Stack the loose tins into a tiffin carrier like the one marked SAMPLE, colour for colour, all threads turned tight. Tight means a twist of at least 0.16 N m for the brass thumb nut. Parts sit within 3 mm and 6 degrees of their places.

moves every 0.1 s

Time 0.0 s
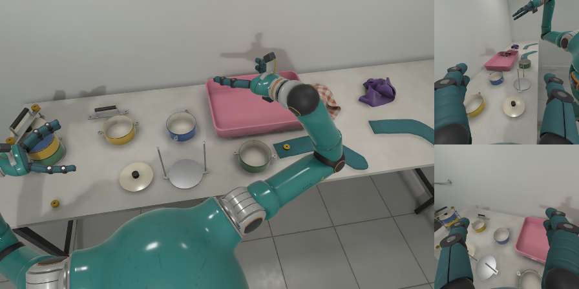C554 R518635414443529577581509557126t500425646i512574647m488574647e588684372 L392666370585511551548522415126t500575645i512426647m488426647e345727311

hold
R500498500 L500497500
R501492499e498493502 L500491499e498490496
R501484498501500500500e498487503 L501484499501500500500e497481492
R500477498e498480502 L501477499e497475492
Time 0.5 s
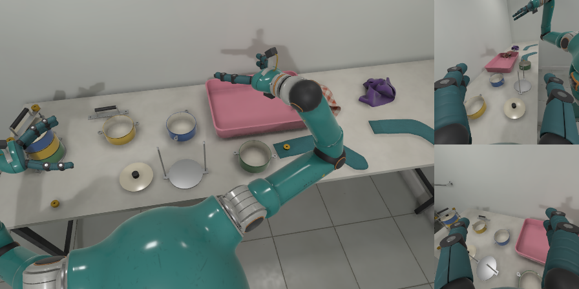C554 R518629413443528577581509557126t500425646i512574647m488574647e587680373 L392660370585511551548522415126t500575645i512426647m488426647e344722310

R500473498e499475501 L500473499e497471495
R501472498500500501500e500474499 L500472499501500501500e499471496
R501477499e501479497 L500477499e502474495
R501478499501500500500e502479496 L501477499e503475494
R500478498e502478494 L501477499e503475493
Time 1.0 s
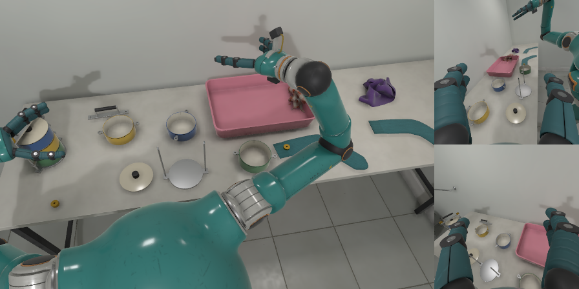C554 R518616412443527577581509557126t500425646i512574647m488574647e587667372 L392647369585511551547524415126t500575645i512426647m488426647e344707307

R500479498e503479493 L500479499e504476492
R501480499e503480493 L500480499e504476491
R501480500e503480492 L500480500e505476491
R500480500e504479490 L500480500e506475490
R499483502e505479488 L500483501e507475488
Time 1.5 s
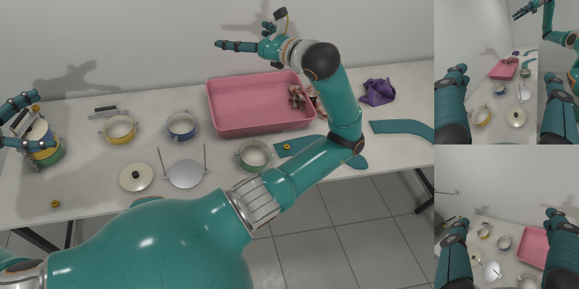C554 R519605412443527577581508558126t500425646i512574647m488574647e589655367 L392635369585511551547524415126t500575645i512426647m488426647e346693303

R498489504499500500500e506483486 L499490502499500500500e509478486
R497498506498500500500e504490490 L498499504498500499500e507487488
R497504505498500499500 L498504504e502496493
hold
hold
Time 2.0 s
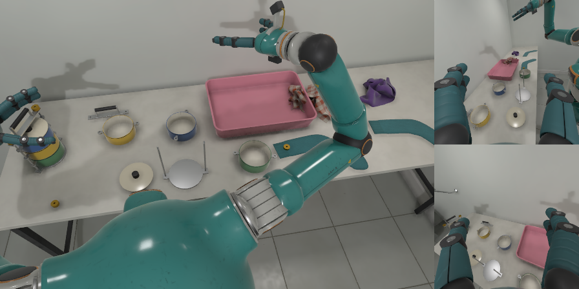C554 R517604414443529577581509557126t500425646i512574647m488574647e590650363 L392634371586511550548521415126t500575645i512426647m488426647e349688298

hold
hold
L500498500500500500500
L501498500499500499500
L503496500498500497500
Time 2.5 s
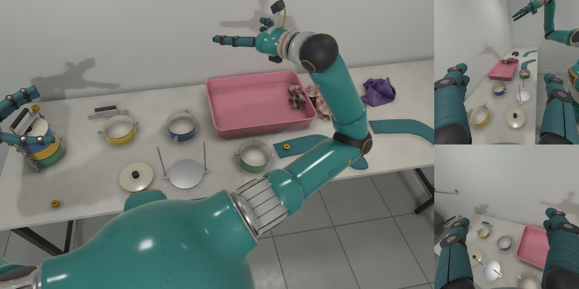C554 R517603414443529577581509557126t500425646i512574647m488574647e590650363 L392633370586511550548520415126t500575645i512426647m488426647e348687298

L504494500498500495500
L506491500497501493500
L507489501496502491500e500498501
L509487501494502489500e499498501
L509484501493502486500e501499502
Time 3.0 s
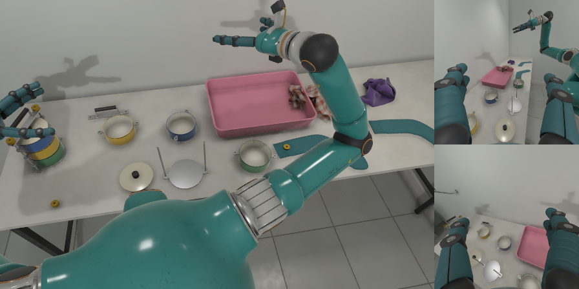C554 R517603414443529577582509557126t500425646i512574647m488574647e590650363 L396628371588501548548505412126t500575645i512426647m488426647e349687299

L510482501492503484500e502500503
R501499500 L511480500490504483500e502499504
L511479500488505481500e502501504
L511476501487506478500e502501505
L510475501485507477500e503500505
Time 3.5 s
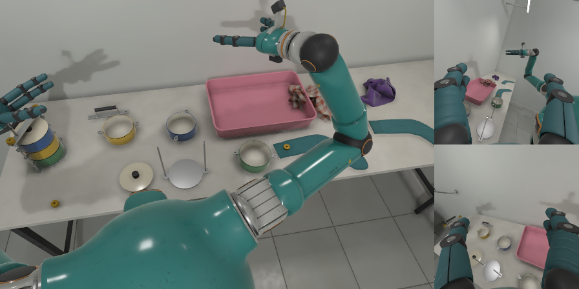C554 R518603414443529577581509557126t500425646i512574647m488574647e590650363 L401616372588478542535469412126t500575645i512426647m488426647e350687301

L509474501483509475500e503500506
L507472501482511474500e503500506
L505474503480512473500e503501506
L504473504478514471500e503500506
L502475506476516470500
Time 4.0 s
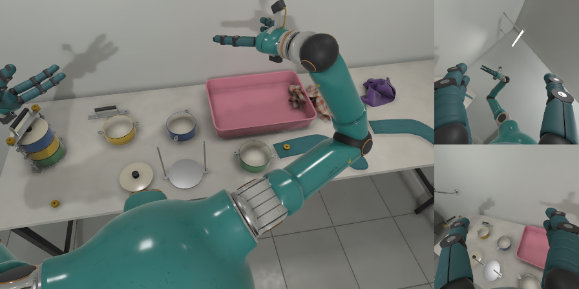C554 R518603414443529577582509557126t500425646i512574647m488574647e590650363 L404600373578450537489430430126t500575645i512426647m488426647e351686304

L499476508475518469500
L497478511474520468500
L496481515472522467500
L495485518471523467500
L494489521471524466500
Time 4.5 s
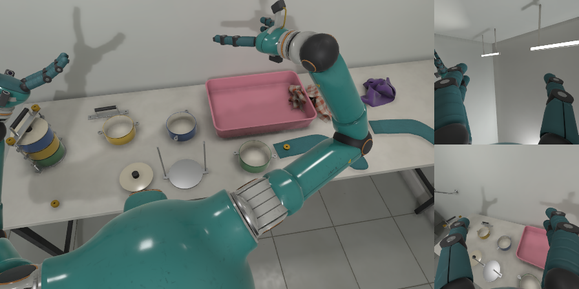C554 R518603414443529577582509557126t500425646i512574647m488574647e590650363 L402590382555428543426434486126t500575645i512426647m488426647e353686308

L494495524470525465500
L495501528469526464500
L496506530469527463500
L498513532469526462500e507500509
L501520534468525462500e505499508
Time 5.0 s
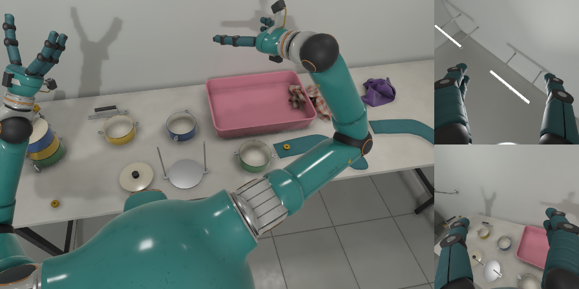C554 R518603414443529577582509557126t500425646i512574647m488574647e590650363 L399593398529430565413509548126t500575645i512426647m488426647e356686313

L505525533469524461500e505498508
L509531531469522461500e504497508
L513532526471520463500e504497508
L517535522472519464500e504497508
L520534517474517465500e504495508
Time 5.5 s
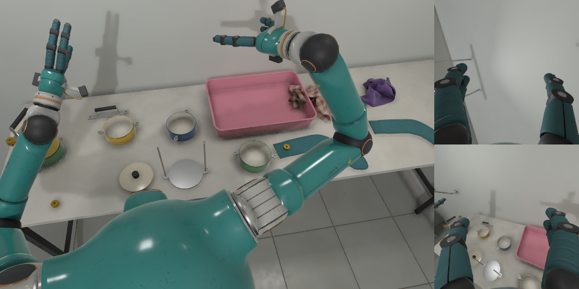C554 R518603414443529577582509557126t500425646i512574647m488574647e590650363 L406612413518457589470583546126t500575645i512426647m488426647e359685317

L522533513475514466500e504495509
L523533510476512467500e505495509
L523533507477510468500e505495509
L523532503478507469500e504494509
L522534501478505470500e505495508
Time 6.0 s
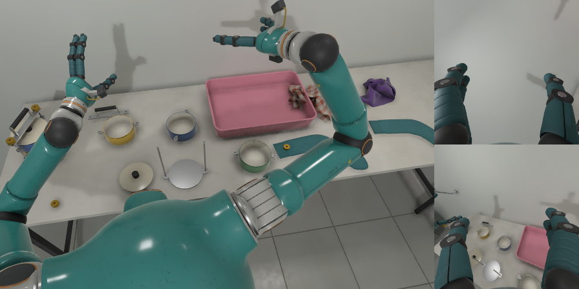C554 R518603414443529577582509557126t500425646i512574647m488574647e590650363 L418629417518485597527596510126t500575645i512426647m488426647e362683322

L522533498478503471500e505495508
L520532496479501473500e505494508
L518533495479499475500e504495508
L517531493480498476500e505495508
L516530490481496478500e505495507
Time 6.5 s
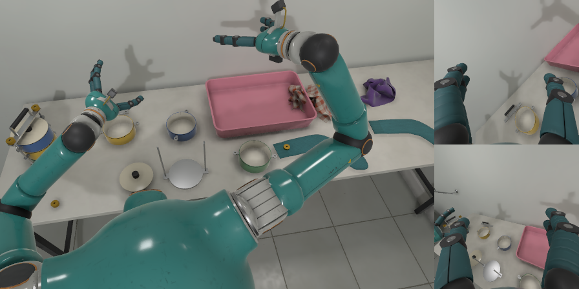C554 R518603414443529577582509557126t500425646i512574647m488574647e590650363 L428648414517515597570567477126t500575645i512426647m488426647e365681326

L514529489482495480500e504495507
L512528489483494481500e504496506
L510527488484492483500e504497506
L509523487486492485500e504495506
L508522487487492487500e504496505
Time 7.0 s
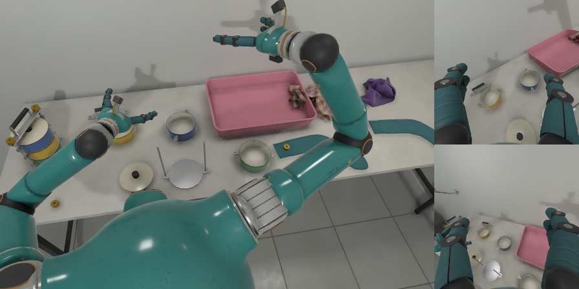C554 R518603414443529577581509557126t500425646i512574647m488574647e590650363 L435665407513540591592529474126t500575645i512426647m488426647e367679329

L505520488488492488500e504497505
L504518488489492490500e504497505
L503517489490492491500e504497505
L503513489492492492500e503496504
L502512490493493494500e503497503
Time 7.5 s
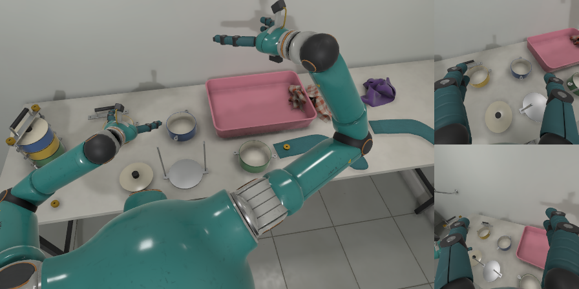C554 R518603414443529577581509557126t500425646i512574647m488574647e590650363 L437673400509553584598509484126t500575645i512426647m488426647e369678331

L501511491494494495500e503498503
L501509493495494496500e502498503
L501507494496495497500e502498502
L501504495497497497500e502498501
L500504497497498498500e501500501
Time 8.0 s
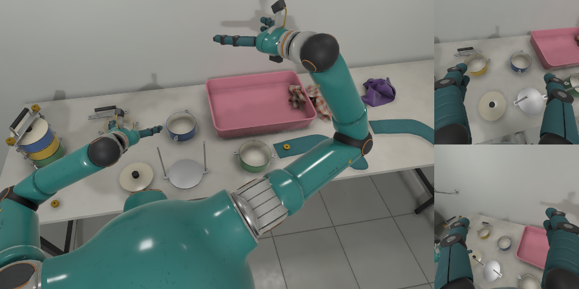C554 R518603414443529577581509557126t500425646i512574647m488574647e590650363 L437678396505560580600500494126t500575645i512426647m488426647e370677332

L499503498e501500501
L500500499500499500500e500499501
hold
hold
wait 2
B499497500
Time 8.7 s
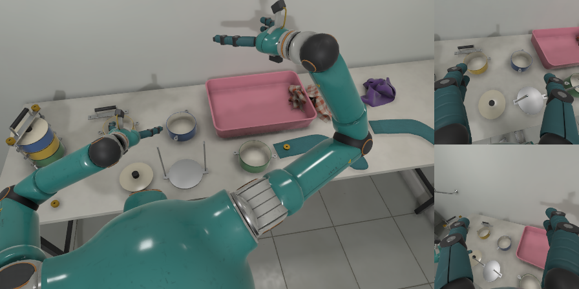C554 R518603414443529577581509557126t500425646i512574647m488574647e590650363 L437678396504561579600500495126t500575645i512426647m488426647e370677333

B497493500
B495490500
B494487500
B492484499
B491480499
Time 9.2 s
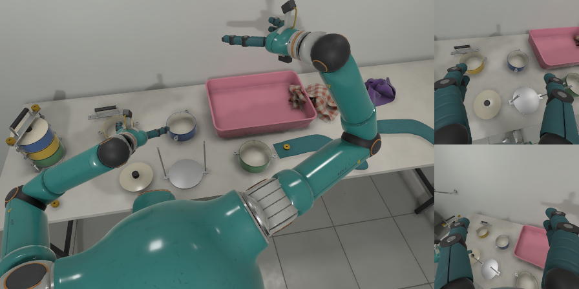C554 R524603414443529577582509557126t500425646i512574647m488574647e597650363 L443678396504561579600500495126t500575645i512426647m488426647e377677332

B489477500
B488475500
B487472499
L500500500 B486470499
B485468499
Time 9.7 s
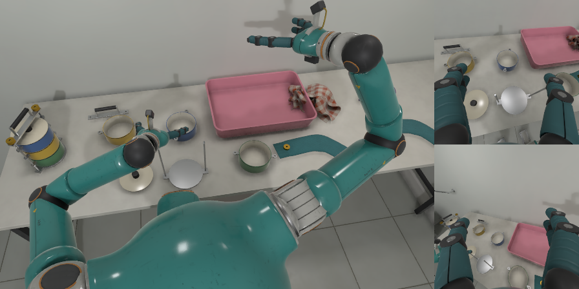C554 R540603413443529577582509557126t500425646i512574647m488574647e613650362 L459678395504561579600500495126t500575645i512426647m488426647e393677332

B484466499
B483464499
B483463500
B483463500
B482462499
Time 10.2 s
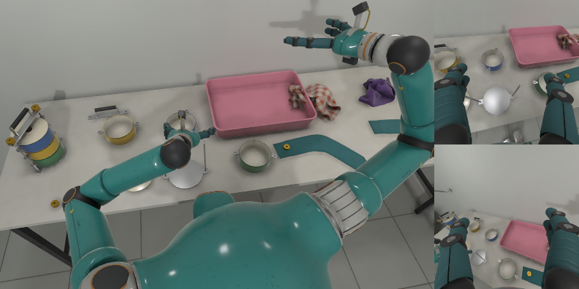C554 R563603412443529577582509557126t500425646i512574647m488574647e635650362 L482678395504561579600500495126t500575645i512426647m488426647e415677332

R499500500 B482461499
B482461499
B482462499
B482463499
B483464499
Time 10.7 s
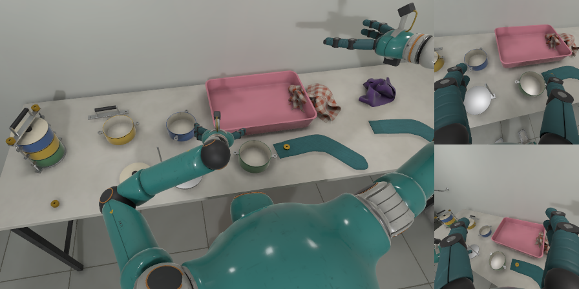C554 R586603411444529577582509556126t500425646i512574647m488574647e658650360 L506678394504561579600500494126t500575645i512426647m488426647e438677331

B484465499
B484466500
B485468500
B486470499
B487473499
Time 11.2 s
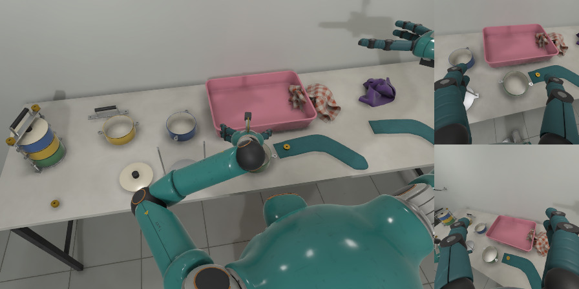C554 R605603411444529577582509556126t500425646i512574647m488574647e679650359 L524678393505561579600500494126t500575645i512426647m488426647e459677331

B489475499
B490478500
B491481500
B493485500
B494488499
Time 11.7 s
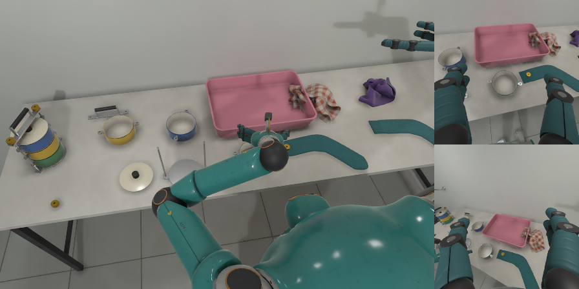C554 R620603410444529578582509556126t500425646i512574647m488574647e691650359 L539678393505561579600500494126t500575645i512426647m488426647e471677331

B496491500
B497494500
hold
hold
hold
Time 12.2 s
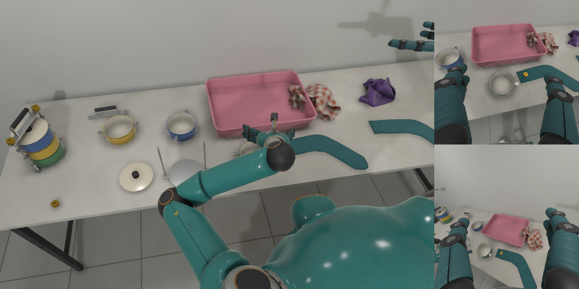C554 R623603410444529578582509556126t500425646i512574647m488574647e694650358 L542678393505561579600500494126t500575645i512426647m488426647e474677330

hold
hold
hold
hold
hold
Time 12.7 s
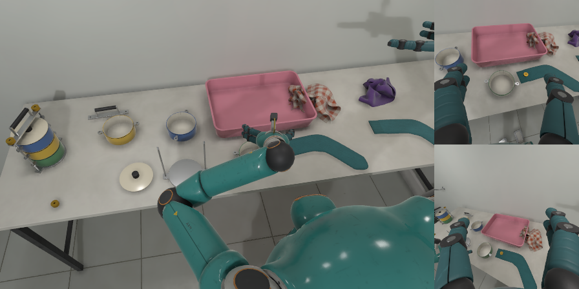C554 R623603410444529578582509556126t500425646i512574647m488574647e694650358 L542678393505561579600500494126t500575645i512426647m488426647e474677330

L500506500
L499514500
L498526500
L497536500e494519484
L497544499500499500500e494522481
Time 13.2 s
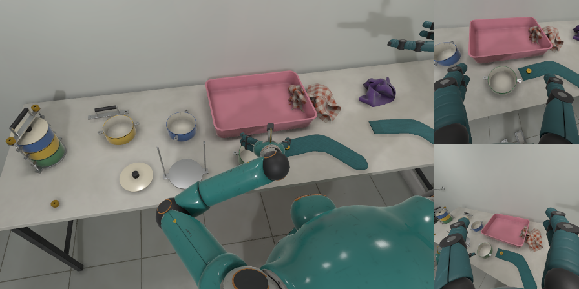C554 R623603410444529578582509556126t500425646i512574647m488574647e694650358 L541689393505561579600500494126t500575645i512426647m488426647e473683326

L497548499e499532475
L496550500e503537471
L496550500e502531472
L497546499e500522477
L497540499e500516481
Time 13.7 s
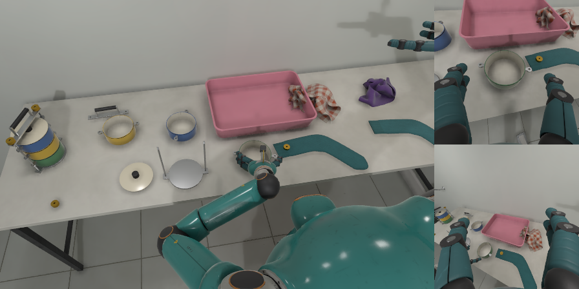C554 R623603410444529578582509556126t500425646i512574647m488574647e694650358 L539716392504561579600500494126t500575645i512426647m488426647e473698312

L498529499500499499500e502513485
L499517500e505511488
L500508500e506510491
L499503500e505508494
Le503505497
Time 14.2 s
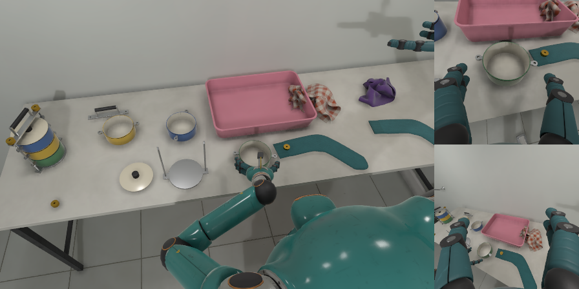C554 R623603410444529578582509556126t500425646i512574647m488574647e694650358 L538725392504561579600500495126t500575645i512426647m488426647e475704306

hold
L500500500
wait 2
L500503502
L501508505
L501514510
